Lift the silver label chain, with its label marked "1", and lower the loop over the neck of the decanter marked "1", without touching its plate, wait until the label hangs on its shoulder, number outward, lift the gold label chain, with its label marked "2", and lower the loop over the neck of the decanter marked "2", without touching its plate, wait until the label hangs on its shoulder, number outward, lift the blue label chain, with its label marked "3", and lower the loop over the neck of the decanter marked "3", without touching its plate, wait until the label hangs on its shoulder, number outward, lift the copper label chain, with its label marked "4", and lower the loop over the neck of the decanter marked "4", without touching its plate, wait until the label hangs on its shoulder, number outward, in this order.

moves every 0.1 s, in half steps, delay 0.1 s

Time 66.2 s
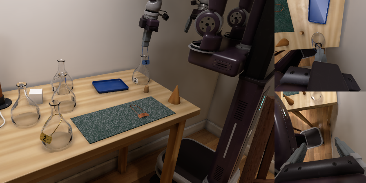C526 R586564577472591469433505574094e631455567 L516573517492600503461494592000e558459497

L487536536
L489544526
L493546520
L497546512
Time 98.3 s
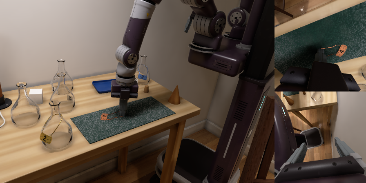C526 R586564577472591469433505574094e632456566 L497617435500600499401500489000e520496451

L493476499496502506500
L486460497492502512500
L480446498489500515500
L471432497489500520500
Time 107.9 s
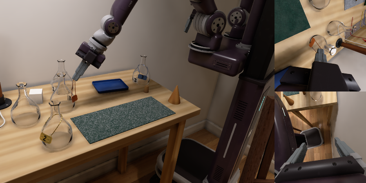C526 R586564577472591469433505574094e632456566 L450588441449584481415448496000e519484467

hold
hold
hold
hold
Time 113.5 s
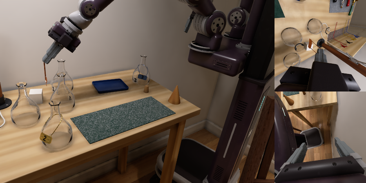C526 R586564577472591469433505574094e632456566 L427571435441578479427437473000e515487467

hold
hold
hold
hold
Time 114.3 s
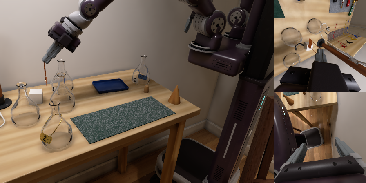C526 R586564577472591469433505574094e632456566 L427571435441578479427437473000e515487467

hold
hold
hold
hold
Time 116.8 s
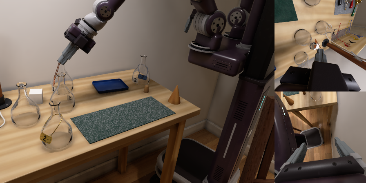C526 R586564577472591469433505574094e632456566 L440572439442579479426438474000e521480469

L518506506501500497500
hold
hold
hold
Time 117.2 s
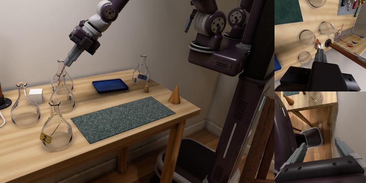C526 R586564577472591469433505574094e632456566 L443574441444580480424440473000e522479469

hold
hold
hold
hold
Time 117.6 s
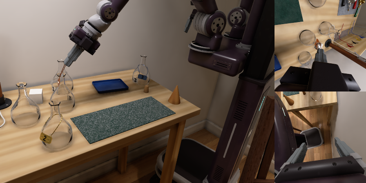C526 R586564577472591469433505574094e632456566 L443574441444580480424440473000e522479469

hold
hold
hold
hold
hold
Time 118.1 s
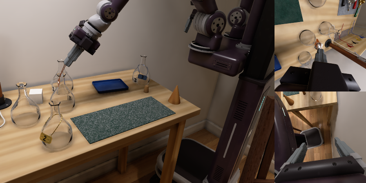C526 R586564577472591469433505574094e632456566 L443574441444580480424440473000e522479469

hold
hold
hold
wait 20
L508502499
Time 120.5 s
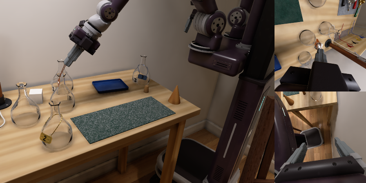C526 R586564577472591469433505574094e632456566 L443574441444580480424440473000e522479469

L514508496499500498500
L519514498500500496500
L521520504502500495500
L519526505502500495500
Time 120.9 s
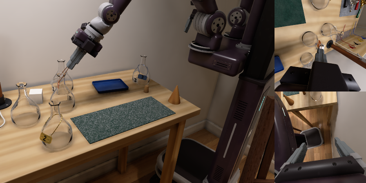C526 R586564577472591469433505574094e632456566 L446577440446582480423442473000e522479468

L517528504500500496500
L514530503500500496500
L512532503501500497500
L507530501
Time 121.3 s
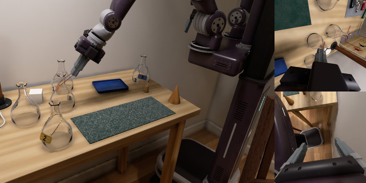C526 R586564577472591469433505574094e632456566 L449584441449584481421445473000e521482468

L504526500502500499500
L504516500
L503502501500500500500
hold
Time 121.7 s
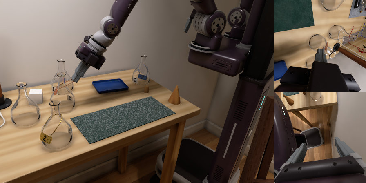C526 R586564577472591469433505574094e632456566 L450589441449584481421446472000e519485467

hold
hold
hold
L501498502500500500511
hold
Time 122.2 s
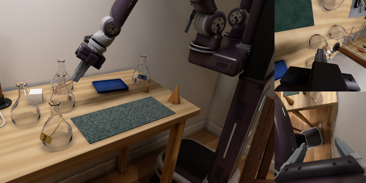C526 R586564577472591469433505574094e632456566 L450589441449584481421446472000e519485467

L503498501
hold
hold
hold
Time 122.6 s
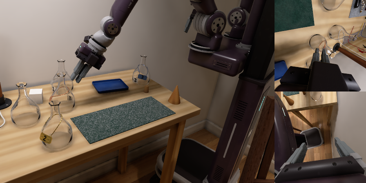C526 R586564577472591469433505574094e632456566 L450589441449584481421446472011e519485467

hold
hold
L508486503
L515476504
L513480505
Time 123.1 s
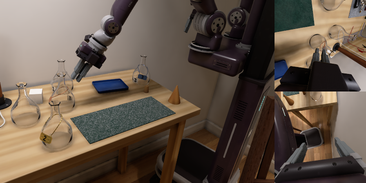C526 R586564577472591469433505574094e632456566 L451587441449584481421446472011e519484467

hold
hold
hold
hold
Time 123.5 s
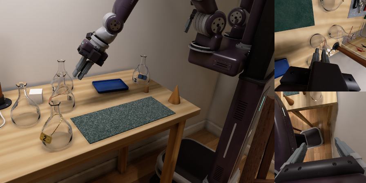C526 R586564577472591469433505574094e632456566 L452586442449584481421446472011e521482468

L520480507499500503513
L540462513498500505533
L556446520498500505500
L565438525498500505521
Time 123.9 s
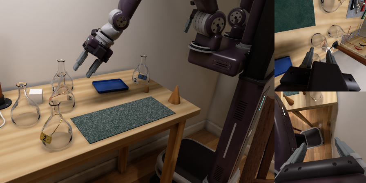C526 R586564577472591469433505574094e632456566 L456582443448583481422444473044e524478469

Re500502500 L569436525498500505500e565438525
L569436525498500505519
L567436524498500505500
L564440523498500505510
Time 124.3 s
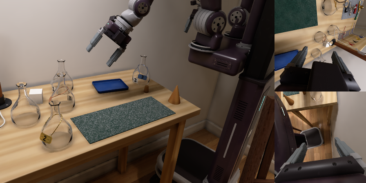C526 R586564577472591469433505574094e632456566 L472567449443580479425439474084e539465475

L554450520500500504500
L539464514499500503500
L520482507
hold
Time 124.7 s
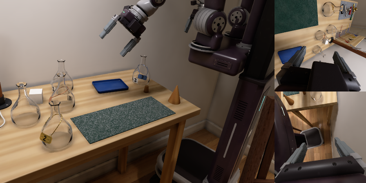C526 R586564577472591469433505574094e632456566 L482557453441577478427437475094e554458480

hold
hold
hold
hold
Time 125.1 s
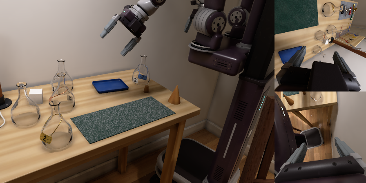C526 R586564577472591469433505574094e632456566 L482557453441578478427437475094e555457481

hold
hold
hold
hold
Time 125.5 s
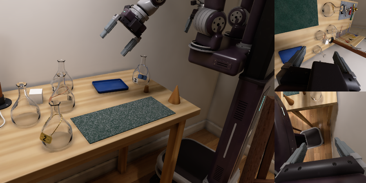C526 R586564577472591469433505574094e632456566 L482557453441578478427437475094e555457481

hold
hold
hold
hold
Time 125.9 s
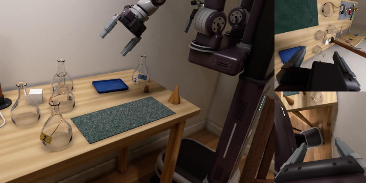C526 R586564577472591469433505574094e632456566 L482557453441578478427437475094e555457481

hold
hold
hold
hold
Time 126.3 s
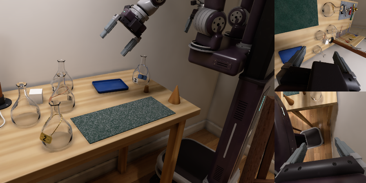C526 R586564577472591469433505574094e632456566 L482557453441578478427437475094e555457481

done
